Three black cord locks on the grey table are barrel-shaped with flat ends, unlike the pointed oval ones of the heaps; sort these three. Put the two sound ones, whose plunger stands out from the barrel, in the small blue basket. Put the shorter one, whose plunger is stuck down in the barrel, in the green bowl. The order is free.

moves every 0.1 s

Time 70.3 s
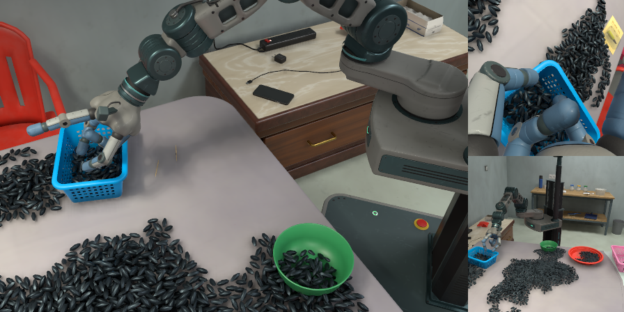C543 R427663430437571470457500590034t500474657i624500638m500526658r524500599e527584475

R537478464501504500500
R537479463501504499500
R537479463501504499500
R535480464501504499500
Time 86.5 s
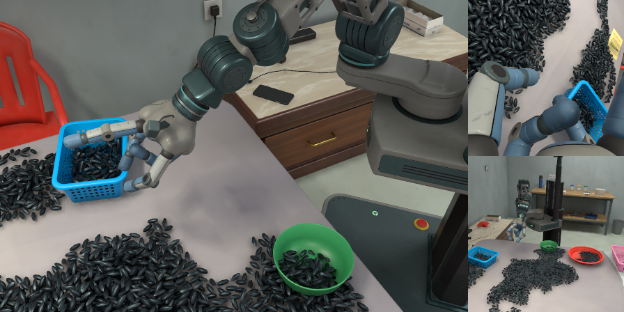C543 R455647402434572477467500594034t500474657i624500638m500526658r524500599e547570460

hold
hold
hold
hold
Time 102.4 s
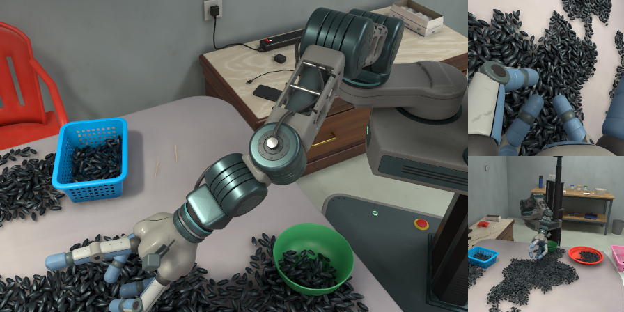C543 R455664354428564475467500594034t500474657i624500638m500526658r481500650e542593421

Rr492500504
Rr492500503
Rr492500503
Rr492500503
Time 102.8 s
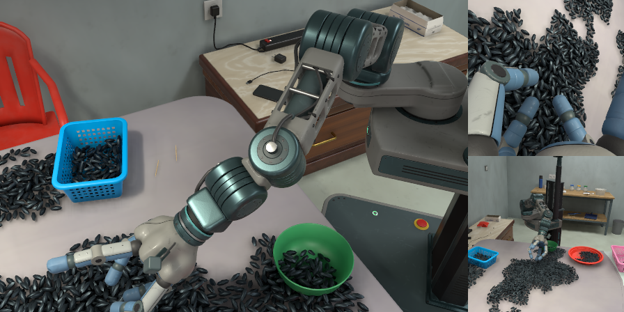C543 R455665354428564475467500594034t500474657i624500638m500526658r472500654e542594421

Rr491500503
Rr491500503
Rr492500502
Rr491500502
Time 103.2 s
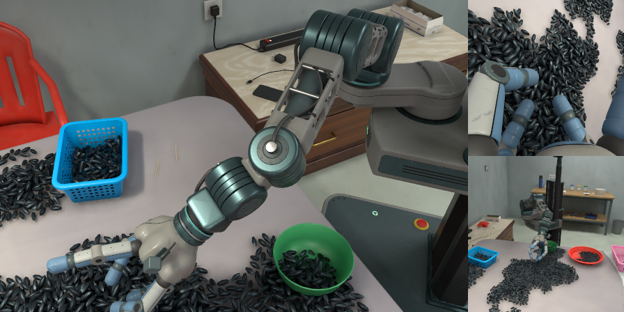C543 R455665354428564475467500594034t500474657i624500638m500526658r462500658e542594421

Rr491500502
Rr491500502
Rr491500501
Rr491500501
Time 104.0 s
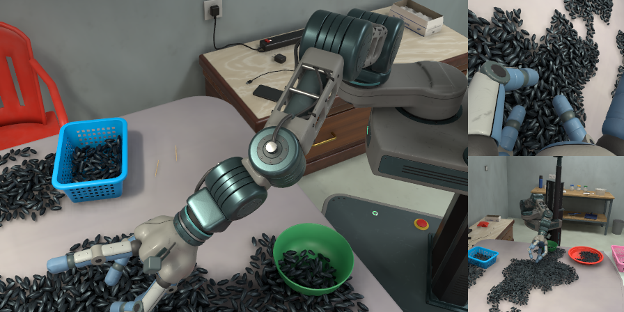C543 R455665354428564475467500594034t500474657i624500638m500526658r442500661e542594421

Rr491500500
Rr491500499
Rr491500499
Rr491500499
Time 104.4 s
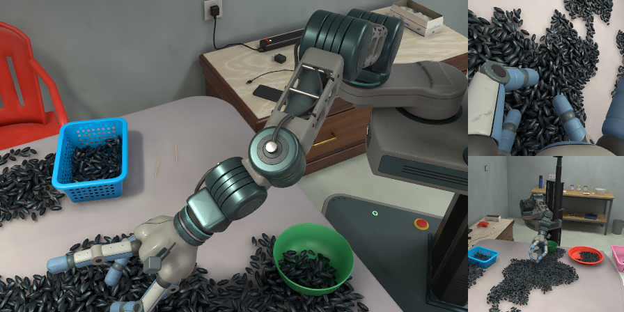C543 R455665354428564475467500594034t500474657i624500638m500526658r431500660e542594421

Rr491500499
Rr491500498
Rr491500498
Rr491500498
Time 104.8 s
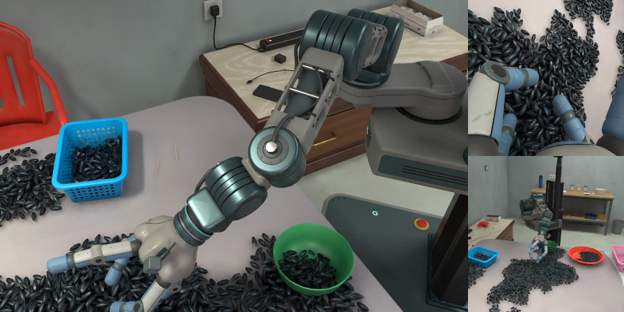C543 R455665354428564475467500594034t500474657i624500638m500526658r422500659e542594421

Rr491500498
Rr491500497
Rr491500497
Rr491500497
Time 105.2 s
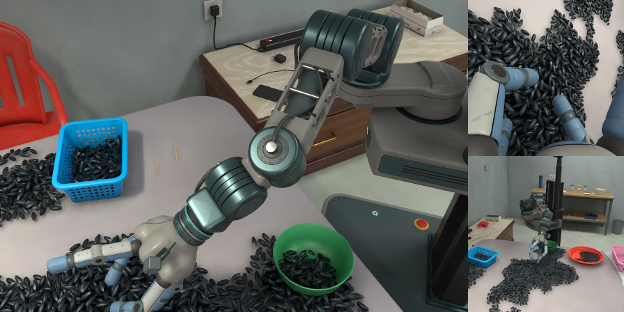C543 R455665354428564475467500594034t500474657i624500638m500526658r410500656e542594421

Rr491500497
Rr491500496
Rr491500496
Rr491500496
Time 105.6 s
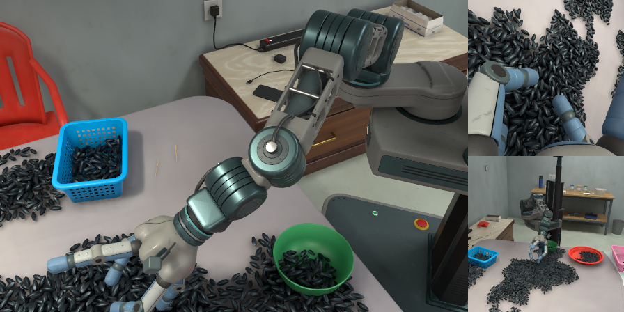C543 R455665354428564475467500594034t500474657i624500638m500526658r400500652e542594421

Rr491500496
Rr492500495
Rr492500495
Rr493500496
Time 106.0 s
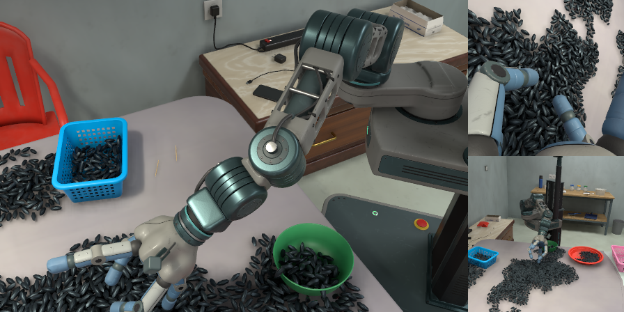C543 R455665354428564475467500594034t500474657i624500638m500526658r391500647e542594421

Rr503500503
Rr496500498
Rr495500497
Rr492500495
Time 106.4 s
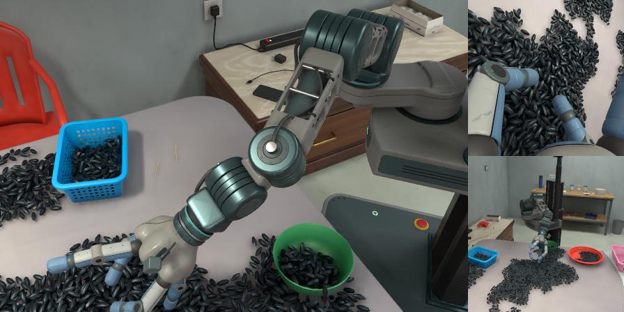C543 R455665354428564475467500594034t500474657i624500638m500526658r388500646e542594421

Rr494500496
Rr495500496
Rr495500496
Rr495500496
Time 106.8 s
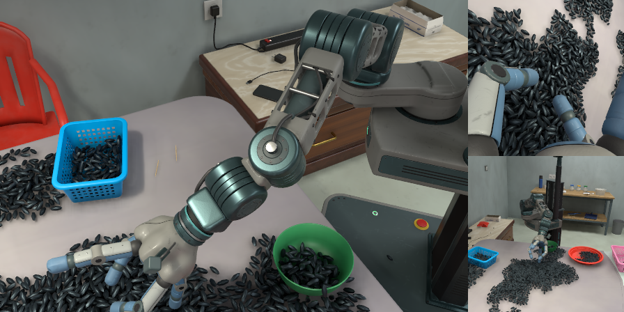C543 R455665354428564475467500594034t500474657i624500638m500526658r379500640e542594421

hold
hold
hold
hold
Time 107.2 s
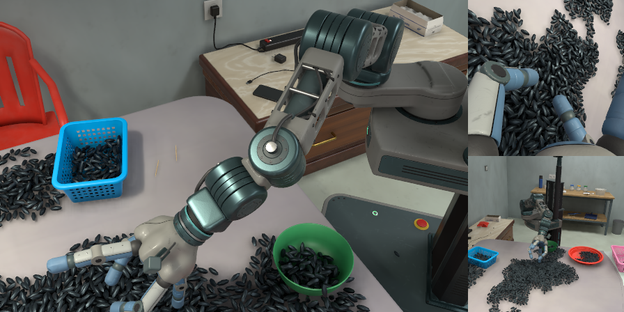C543 R455665354428564475467500594034t500474657i624500638m500526658r376500637e542594421

hold
hold
hold
hold
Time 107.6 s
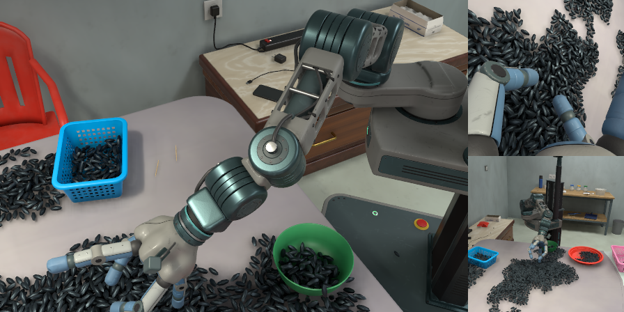C543 R455665354428564475467500594034t500474657i624500638m500526658r376500637e542594421

hold
hold
hold
hold
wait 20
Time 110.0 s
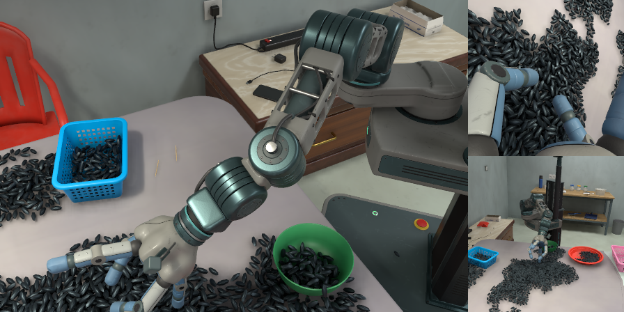C543 R455665354428564475467500594034t500474657i624500638m500526658r376500637e542594421

hold
hold
hold
hold
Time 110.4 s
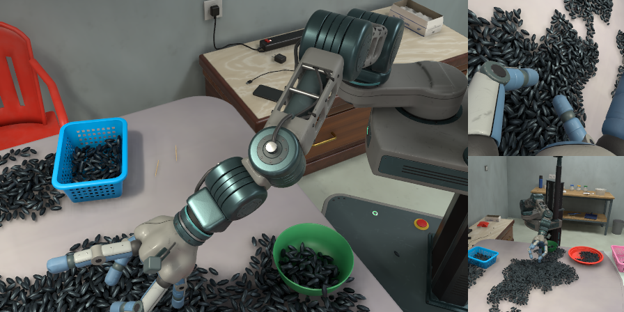C543 R455665354428564475467500594034t500474657i624500638m500526658r376500637e542594421

hold
hold
hold
hold
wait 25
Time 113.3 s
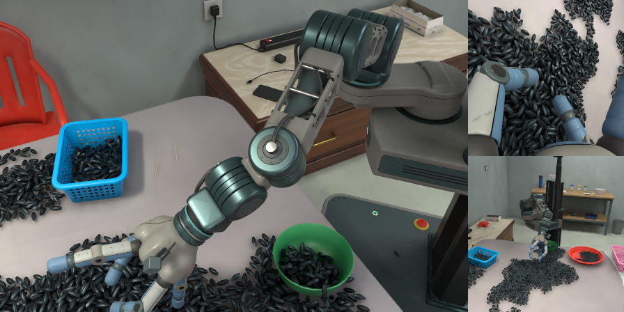C543 R455665354428564475467500594034t500474657i624500638m500526658r376500637e542594421

hold
hold
hold
hold
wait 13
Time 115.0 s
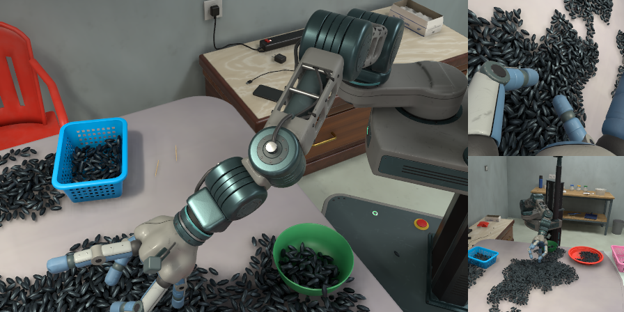C543 R455665354428564475467500594034t500474657i624500638m500526658r376500637e542594421

hold
hold
hold
hold
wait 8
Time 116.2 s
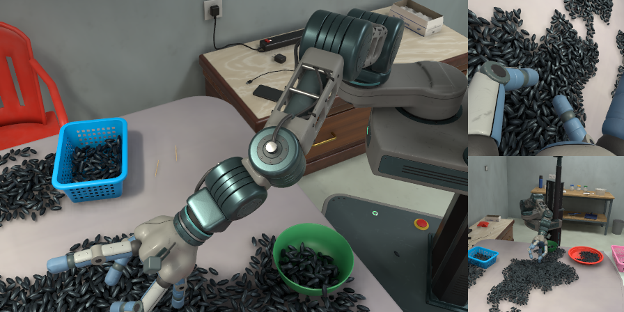C543 R455665354428564475467500594034t500474657i624500638m500526658r376500637e542594421

hold
hold
hold
hold
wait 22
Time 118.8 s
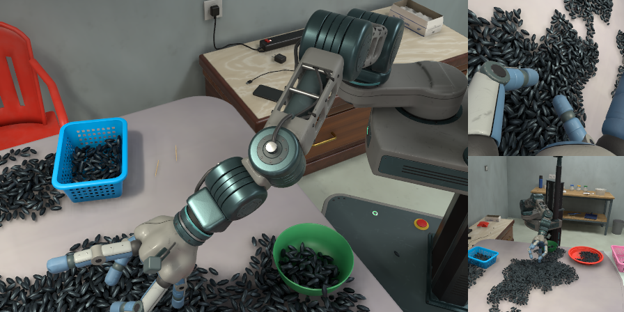C543 R455665354428564475467500594034t500474657i624500638m500526658r376500637e542594421

hold
hold
hold
R501501500
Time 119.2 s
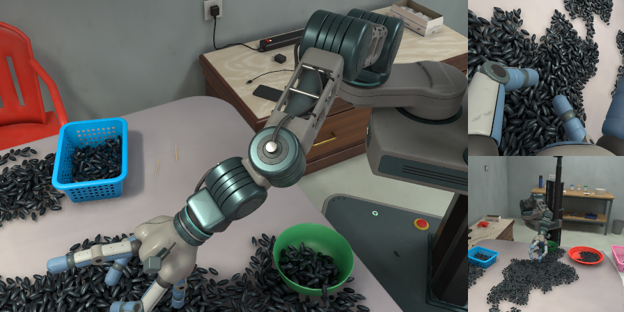C543 R455665354428564475467500594034t500474657i624500638m500526658r376500637e542594421

R501503501
R502505502
R502505503
R502505502
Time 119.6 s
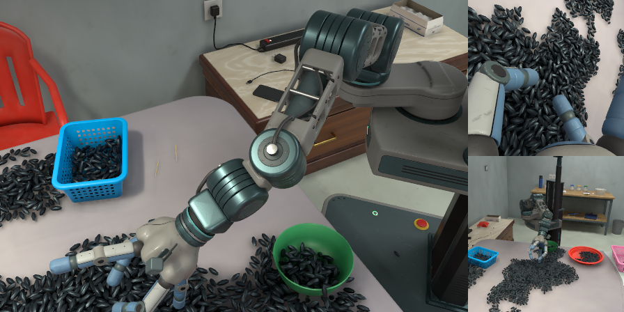C543 R456666355428564475467500594034t500474657i624500638m500526658r376500638e542594421

R502505502
R502506502
R502505503
R502504503
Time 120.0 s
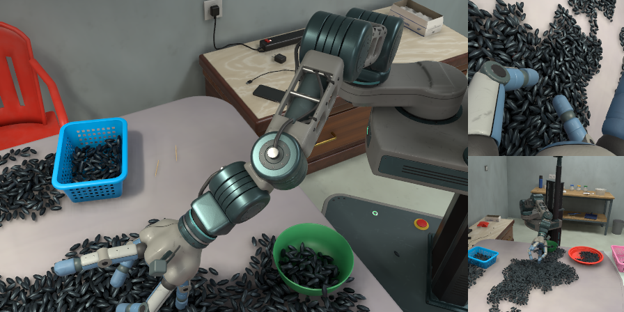C543 R457669356428564475467500594034t500474657i624500638m500526658r376500638e542594421

R502504503
R502504502
R502504502
R502504503
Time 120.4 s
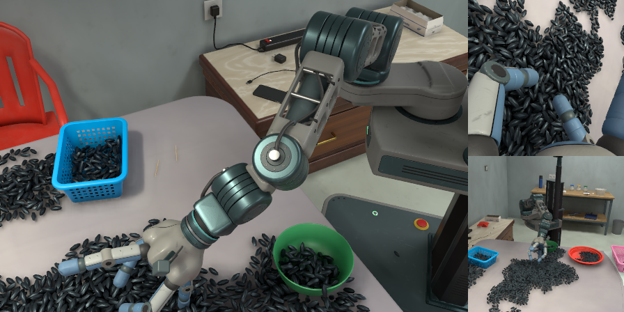C543 R458670357428564475467500594034t500474657i624500638m500526658r376500638e543595422

R503504504
R503503504
R503503504
R503503505
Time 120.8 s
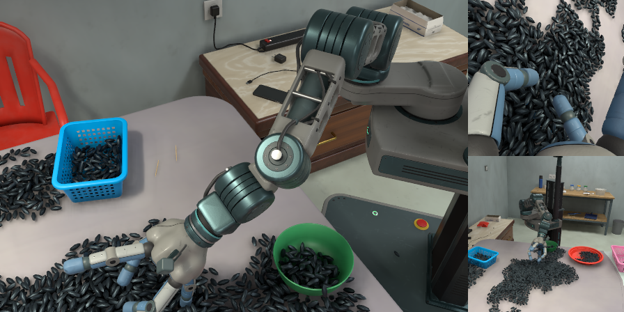C543 R459671358428564474467501594034t500474657i624500638m500526658r377500639e543594423

R503502506
R503502506
R504502505
R504501504
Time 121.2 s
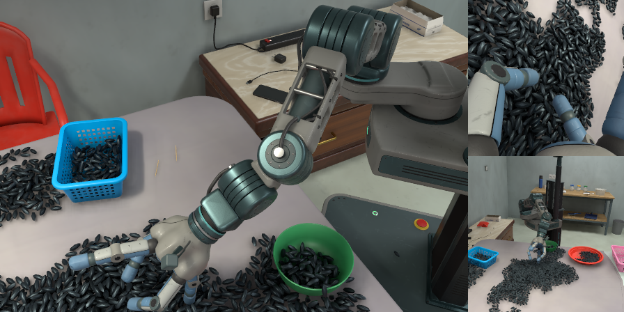C543 R460672360428565475467500594034t500474657i624500638m500526658r377500639e544593424

R503500504
R503500505
R503500504
R504500504
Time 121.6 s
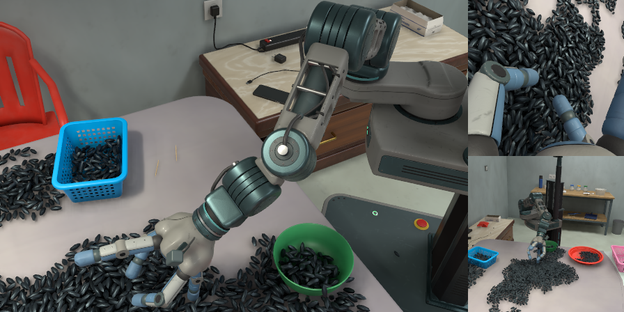C543 R462672362428564474467500594034t500474657i624500638m500526658r376500638e545592425

R503500505
R503500506
R504500505
R504499504
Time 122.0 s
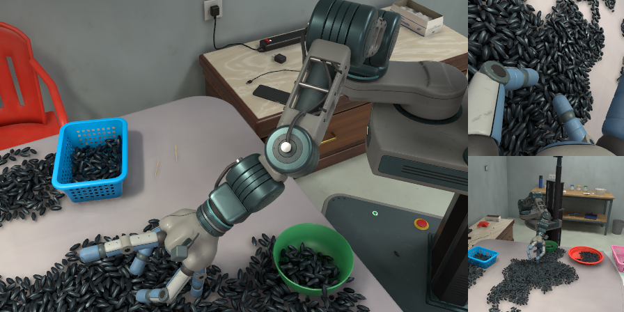C543 R463672364428564475467500594034t500474657i624500638m500526658r376500638e545591427

R503499504
R502500504
hold
hold
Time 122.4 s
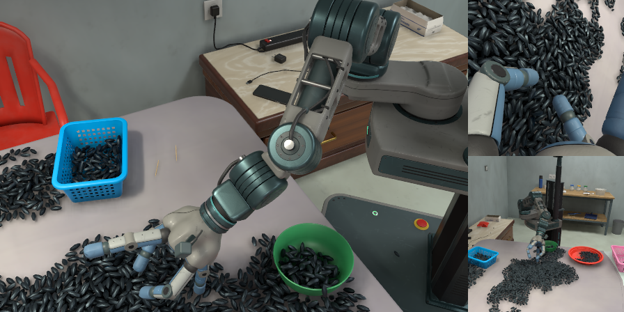C543 R464672365428564474467500594034t500474657i624500638m500526658r376500638e546590428

hold
hold
hold
hold
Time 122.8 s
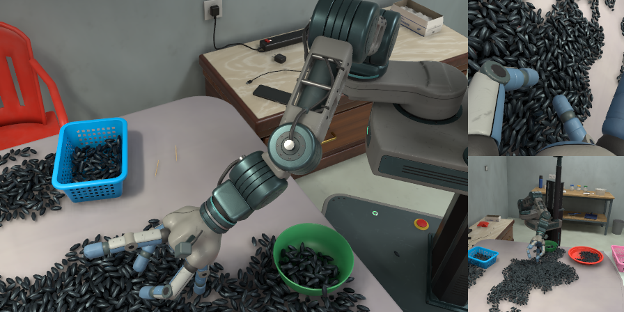C543 R464672365428564475467500594034t500474657i624500638m500526658r376500638e546590428

hold
hold
hold
hold
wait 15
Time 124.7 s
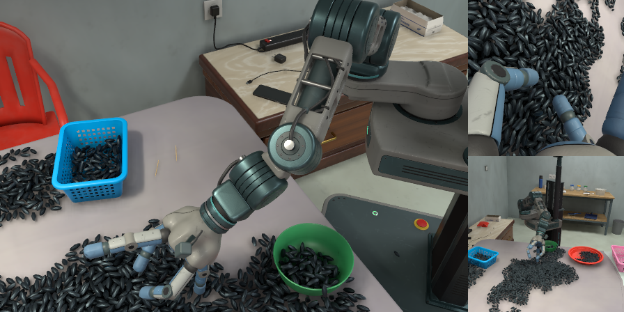C543 R464672365428564475467500594034t500474657i624500638m500526658r376500638e546590428

hold
hold
hold
hold
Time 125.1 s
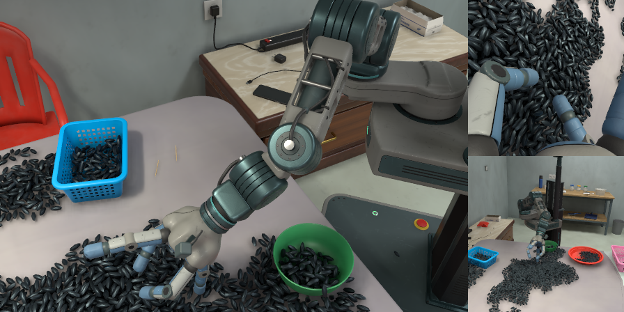C543 R464672365428564475467500594034t500474657i624500638m500526658r376500638e546590428

hold
hold
hold
hold
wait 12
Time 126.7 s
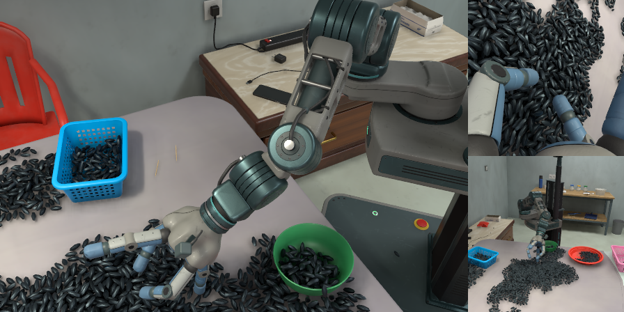C543 R464672365428564475467500594034t500474657i624500638m500526658r376500638e546590428

hold
hold
hold
hold
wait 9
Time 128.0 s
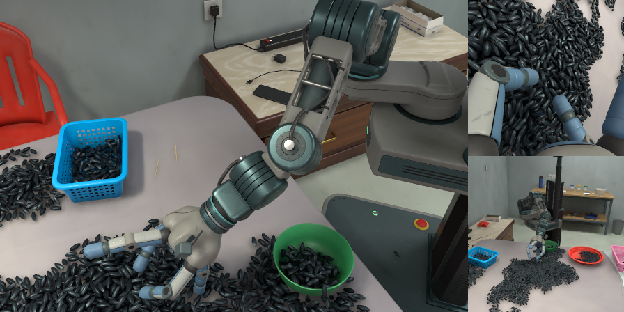C543 R464672365428564475467500594034t500474657i624500638m500526658r376500638e546590428

R503500500
R506500501
R508499502
R507499503
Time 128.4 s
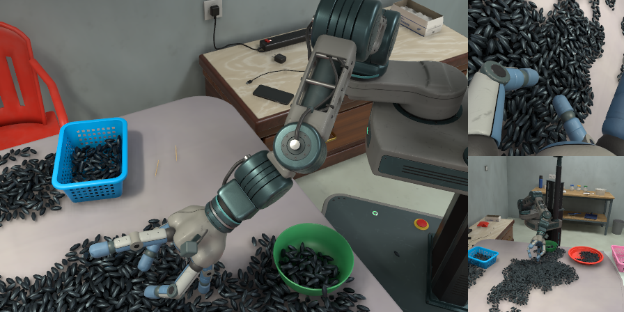C543 R467672366428564475467500594034t500474657i624500638m500526658r376500638e547589428

R506500503e504500505
R506500504
R505500506
R504500506
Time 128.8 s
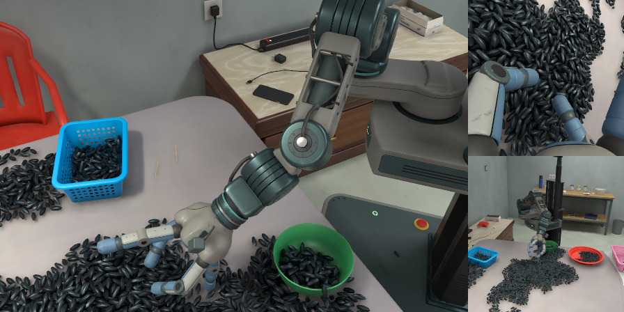C543 R469672367428564474467500594034t500474657i624500638m500526658r376500638e548589430

R503500506
R503500507
R504500507
R503500507
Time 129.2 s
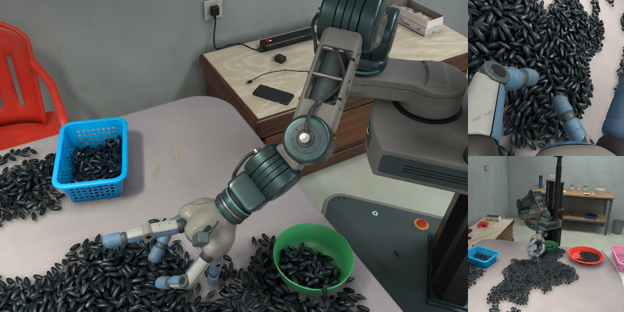C543 R470672370428564474467500594034t500474657i624500638m500526658r376500638e549587432

hold
hold
R501500500
hold
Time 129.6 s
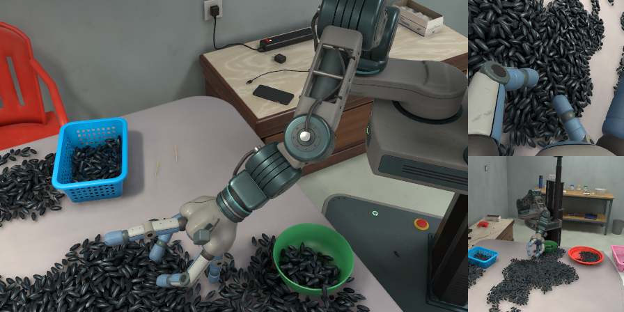C543 R471672371428564475467500594034t500474657i624500638m500526658r376500638e550587432

hold
hold
hold
hold
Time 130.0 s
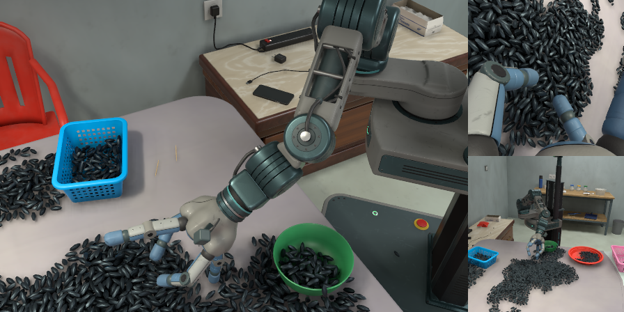C543 R471672371428564475467500594034t500474657i624500638m500526658r376500638e550587432

hold
hold
hold
hold
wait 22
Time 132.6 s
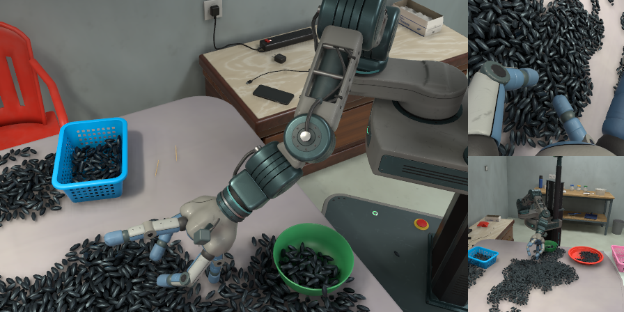C543 R471672371428564475467500594034t500474657i624500638m500526658r376500638e550587432

hold
hold
hold
hold
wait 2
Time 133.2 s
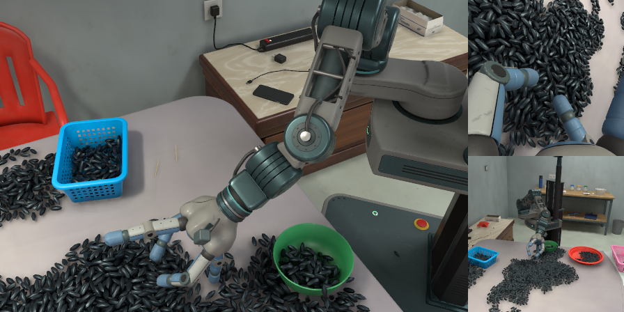C543 R471672371428564475467500594034t500474657i624500638m500526658r376500638e550587432

hold
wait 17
R503500498
R506500496
R509500495
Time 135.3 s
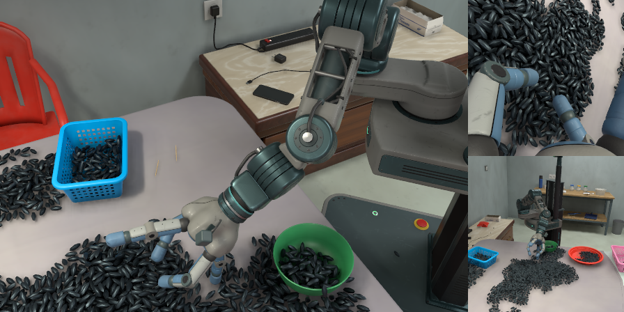C543 R471672371428564474467500594034t500474657i624500638m500526658r376500638e550587432

R509499496
R509499498
R509500500
R508500503
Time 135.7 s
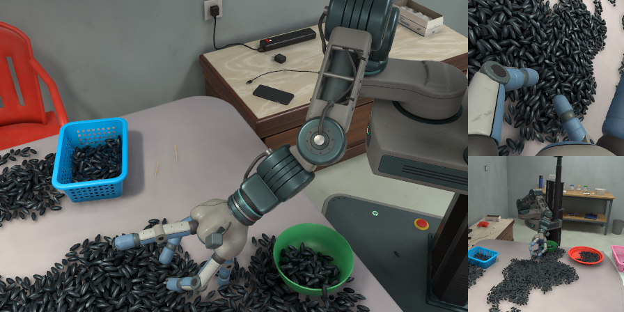C543 R475672369428564474467500594034t500474657i624500638m500526658r376500638e552586431

R506500505
R503500507
R500500508
R497500509
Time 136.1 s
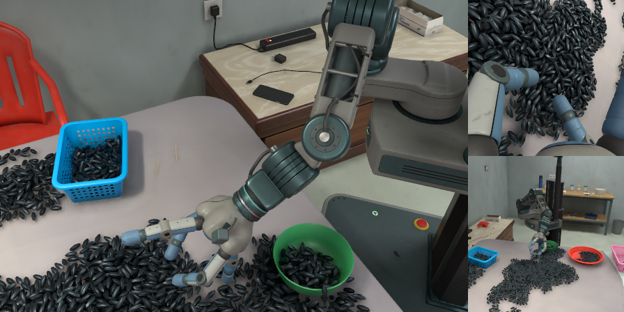C543 R477672372428564474467500594034t500474657i624500638m500526658r376500638e553585433

R495500509
R494500508
R494500508
R494500508
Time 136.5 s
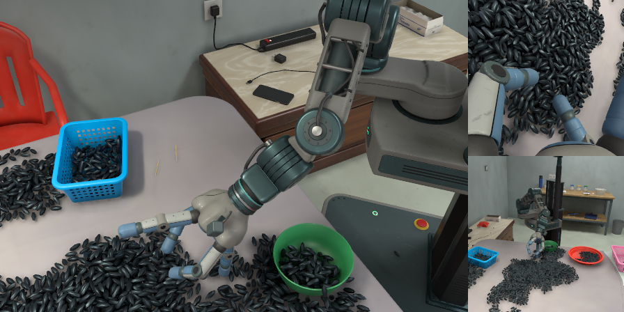C543 R475672375428564475467500594034t500474657i624500638m500526658r376500637e552584435

R495500507
R497500505
hold
hold
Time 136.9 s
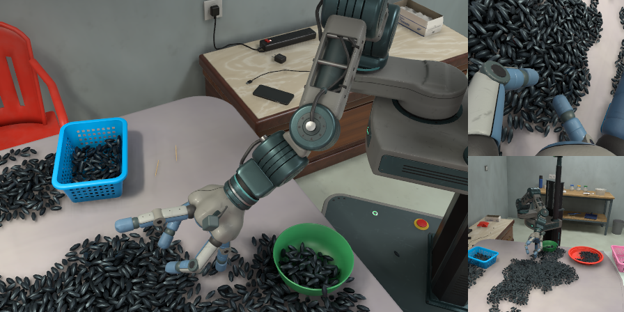C543 R474672377428564475467500594034t500474657i624500638m500526658r375500637e551584437

hold
hold
hold
hold
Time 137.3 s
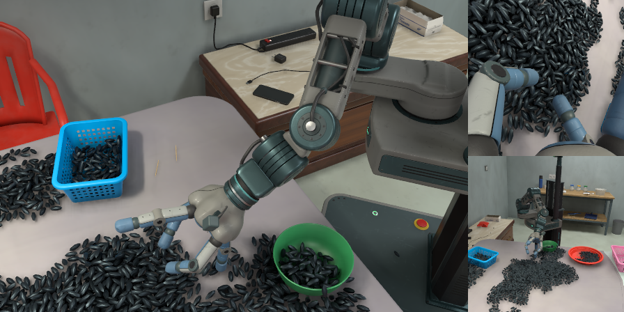C543 R474672377428564475467500594034t500474657i624500638m500526658r375500637e551584437

hold
hold
hold
hold
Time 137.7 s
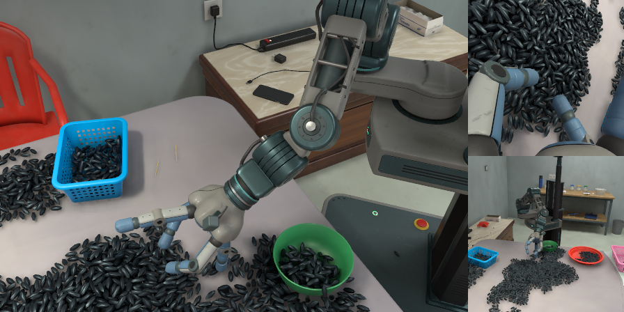C543 R474672377428564475467500594034t500474657i624500638m500526658r375500637e551584437

hold
hold
hold
hold
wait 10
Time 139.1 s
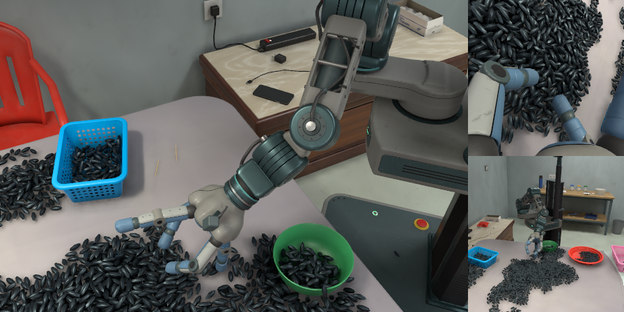C543 R474672377428564475467500594034t500474657i624500638m500526658r375500637e551584437

R503500498
R506500496
R508500496
R508500499
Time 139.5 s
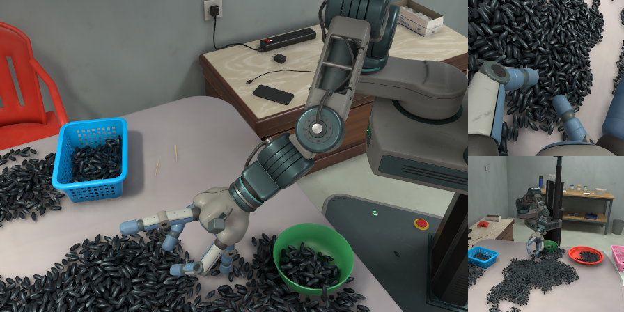C543 R476672376428564475467500594034t500474657i624500638m500526658r375500637e552584436

R508500502
R507500504
R504500506
R500500507
